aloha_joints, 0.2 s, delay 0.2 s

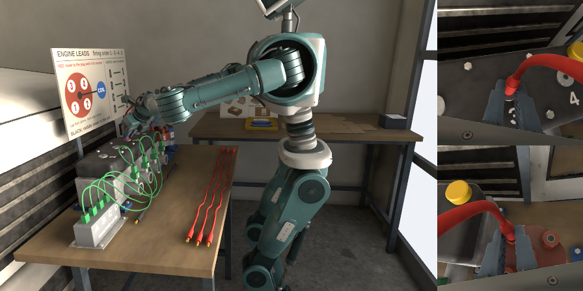R joints 72 54 -89 92 54 -38 37, 617 -255 182, 66 21 -72, 29 -96 -2, 14. L joints 73 17 -86 77 43 -50 49, 636 -17 197, 64 -31 -71, -42 -91 2, 14. Torso joints 446. Base. Camera 117 1041 512, 13 -94 -31, -99 -13 -2
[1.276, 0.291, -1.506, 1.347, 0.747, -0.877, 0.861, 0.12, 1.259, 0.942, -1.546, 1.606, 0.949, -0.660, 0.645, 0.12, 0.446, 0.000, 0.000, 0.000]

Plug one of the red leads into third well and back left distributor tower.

[1.276, 0.291, -1.505, 1.345, 0.752, -0.878, 0.856, 0.26, 1.263, 0.940, -1.546, 1.601, 0.958, -0.663, 0.638, 0.26, 0.447, 0.000, 0.000, 0.000]
